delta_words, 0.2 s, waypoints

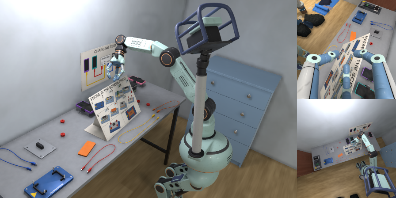R -135 723 1420, -10 70 -70, -84 32 44, 40, tips 0 -28 146, 24 14 146, -24 14 147. Base. Camera 1072, 6 51 86, 99 -11 0

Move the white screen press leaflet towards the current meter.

R right 0 close 1t500500500i500500500m500500500 B507480499
